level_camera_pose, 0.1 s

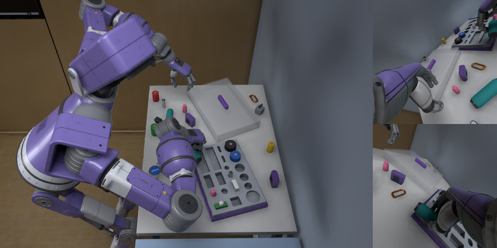R 19 1053 801, 0 100 0, 87 0 50, 25, tips 15 27 125, 23 67 125, 7 66 125, -10 42 57. L -24 1024 1128, 0 100 0, -97 0 24, 45, tips 15 -17 124, 23 -77 125, 7 -77 125, -10 -40 66. Base. Camera 1141, 0 75 66, 100 0 0
R505763450500600500587500550025t500500500i500500500m500500500r500500500 L494756532500600500403500524045t500500500i500500500m500500500r500500500 B500500500

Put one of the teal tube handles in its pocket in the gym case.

R510764448500600500593500537010t501512497i499495499m500493498r500501499 L483757535499600500408499539045r500500499
